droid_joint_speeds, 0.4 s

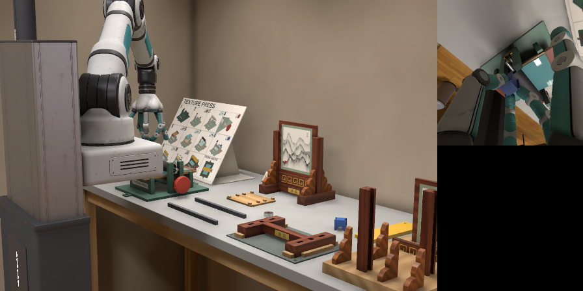R joints -53 45 74 -1 69 141, 428 490 167, -8 -13 -99, 5 -99 13, 21, tips 0 -19 146, 92 -30 144, 10 15 146, -11 15 145, -90 -29 145. Torso joints 693. Base. Camera -514 -1349 494, 55 82 -17, 83 -56 0

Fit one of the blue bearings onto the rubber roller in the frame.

[0.00, 0.01, 0.02, 0.00, -0.04, -0.02, 0.96, 0.000, 0.000, 0.000, 0.000, 0.000, 0.000, 0.003, -0.002, 0.000, -0.003, -0.001, 0.003, 0.000, 0.000, 0.000, 0.000, 0.000, 0.000, 0.000]
